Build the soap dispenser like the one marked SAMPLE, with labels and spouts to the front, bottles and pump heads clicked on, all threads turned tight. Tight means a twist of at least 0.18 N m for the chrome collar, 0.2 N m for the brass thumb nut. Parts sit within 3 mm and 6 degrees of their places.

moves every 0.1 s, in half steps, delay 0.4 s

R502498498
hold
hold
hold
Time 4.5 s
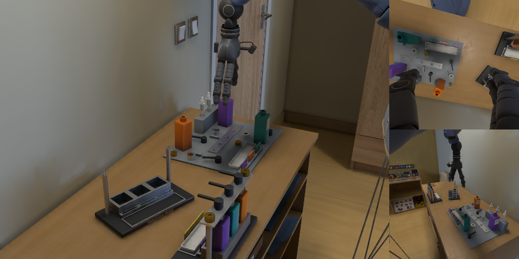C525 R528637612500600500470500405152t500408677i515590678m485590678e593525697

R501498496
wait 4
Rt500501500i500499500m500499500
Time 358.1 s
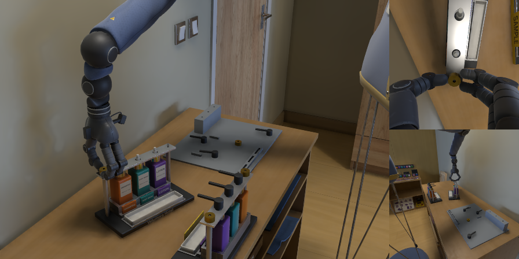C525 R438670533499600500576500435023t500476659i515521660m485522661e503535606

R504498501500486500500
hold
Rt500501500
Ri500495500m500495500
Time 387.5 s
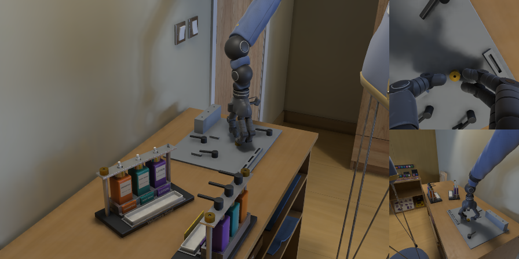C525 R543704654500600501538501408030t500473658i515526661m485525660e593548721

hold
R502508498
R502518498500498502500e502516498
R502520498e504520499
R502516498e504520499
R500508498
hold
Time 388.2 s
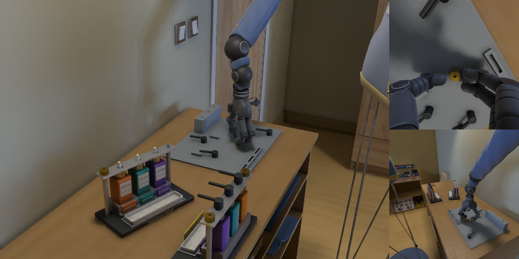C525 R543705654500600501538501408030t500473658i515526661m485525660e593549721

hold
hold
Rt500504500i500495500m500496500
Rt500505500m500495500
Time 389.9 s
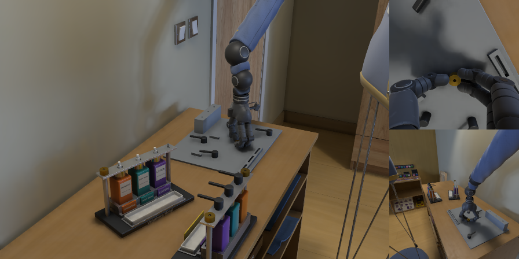C525 R543709654499600501539501408015t500479658i515516660m485517660e593552721

R502492498
R503476496500494500500t500505498i500496498m500496498
R499454494500488500500m500495498
R492428485502478500500i500495497
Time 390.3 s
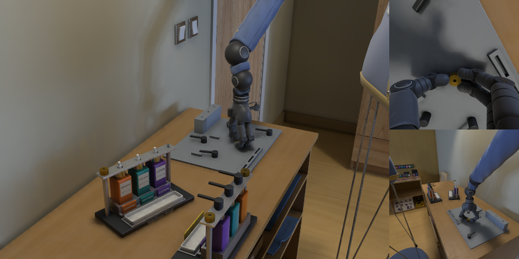C525 R543709654499600501539501408015t500479658i515516660m485517660e593552721

R482412469502468500500
R471418453500464498500t500505498
R457428439500462498500e445484478
R448444428500462498500e420484466
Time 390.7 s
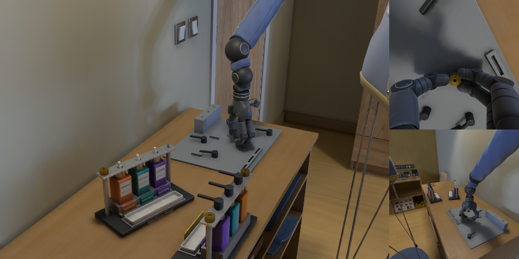C525 R543704654499600501543501410014t500480658i515516660m485517660e595550722

R445456421500462498500
R443466419500462498500
R445472419500464498500
R443472419500464498500
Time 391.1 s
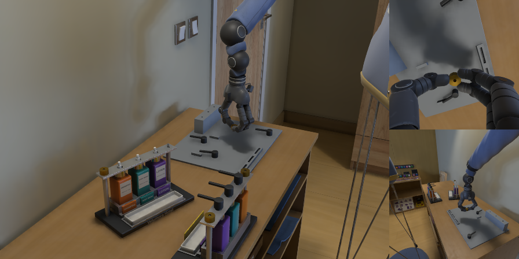C525 R536687645499600500565501424014t500480658i515515660m485517660e591546720

R444472417500464498500e412488442
R444472417500464500500e416486439
R442472416500462500500e422486440
R443472419498462500500e427488434
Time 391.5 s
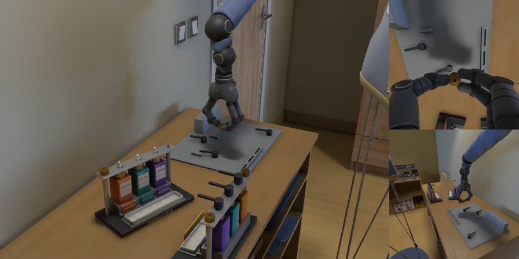C525 R524680628500600500584500446014t500480658i515515660m485517660e571544710

R443472419498464500500
R445474419498464500500
R443472419500464500500
R443470419500464500500
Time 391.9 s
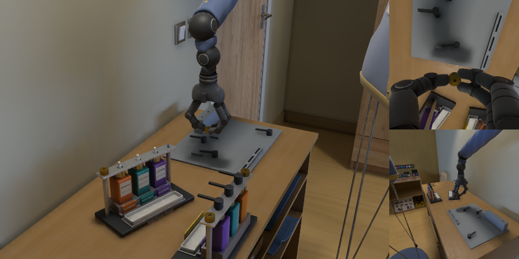C525 R511674609501600501596499472014t500480658i515515660m485517660e551541696

R444472417498464500500e442480427
R445474419498464500500
R447478423498466500500
R464496444500474500500
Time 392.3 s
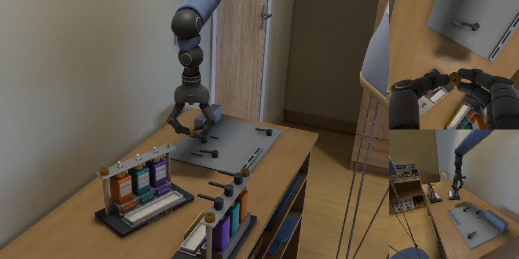C525 R497669592502600500600498499014t500480658i515515660m485517660e535538680

R479508466500484502500
R494508487500492502500
R500502498
hold
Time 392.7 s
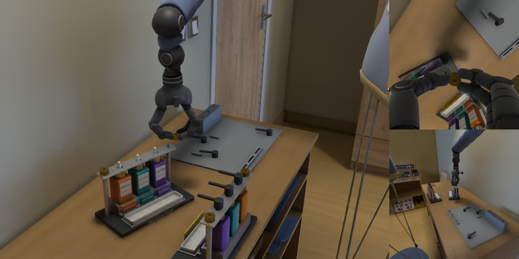C525 R485664574503600500596497527014t500480658i515515660m485517660e523534663

Ri500494496m500494497
hold
hold
hold
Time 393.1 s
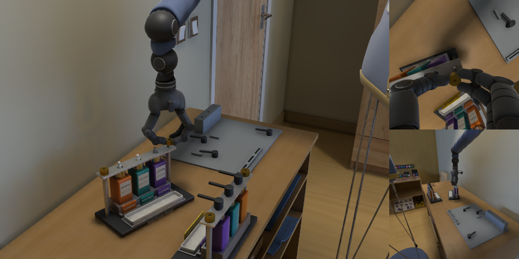C525 R481666570503600500594497534014t500480658i515515660m485517660e520535658

hold
hold
R502496500
R499496504500500498500
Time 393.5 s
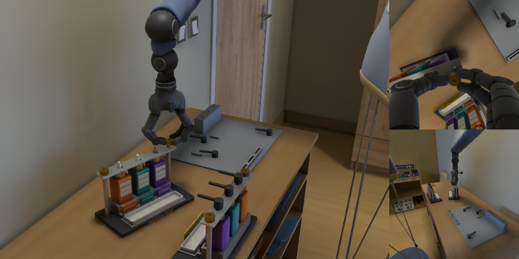C525 R481666570503600500594497534014t500480658i515515660m485517660e520535658

R499498508
R499498508
R499496508
R499496510
R499496510
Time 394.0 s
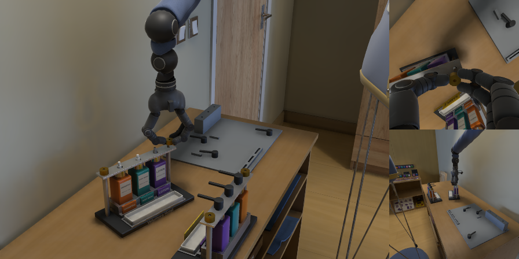C525 R481666570503600500594497534014t500480658i515515660m485517660e520535659

R499500506500502500500
R500502502
R502506498
R503506496
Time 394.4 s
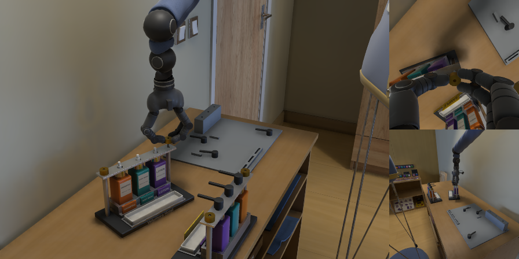C525 R480666573504600500594496534014t500480658i515515660m485517660e521535660

R502506498
R502506498
R502506498
R502504498
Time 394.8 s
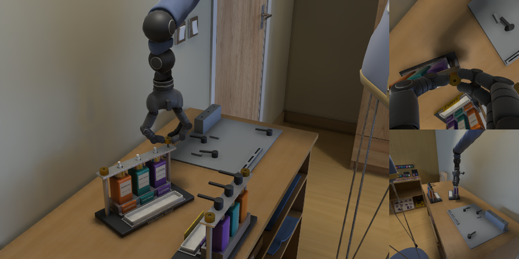C525 R480667574504600500594496533014t500480658i515515660m485517660e522536661

R502504498
R502506498
R502504498
R502496498t500504499
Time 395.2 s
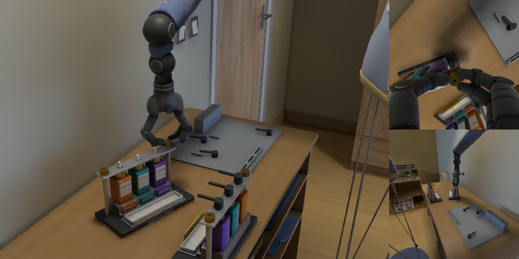C525 R480669574504600500594496533014t500480658i515515660m485517660e521537660

hold
hold
hold
hold
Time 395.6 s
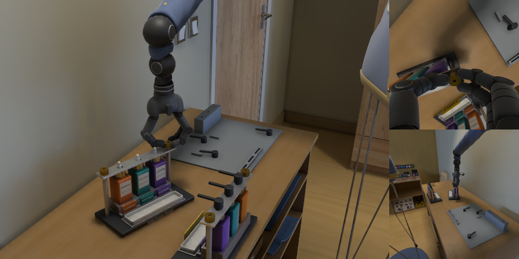C525 R480670574504600500594496533014t500480658i515515660m485517660e521538660

hold
R500496498500512500500
R502496498500530500500
R502496498500560500500
R502496498500584500500
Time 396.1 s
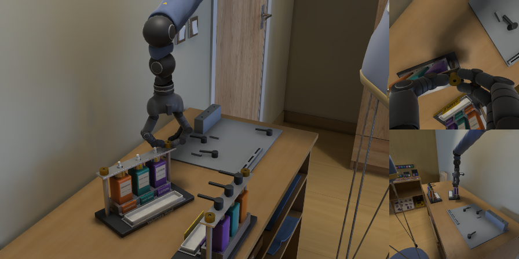C525 R480670574504600500594496533014t500479658i515515660m485516660e521538660

R502496498500594500500e512526516
R502498498500596500500
R503498496500596500500
R503498496500596500500e512526516
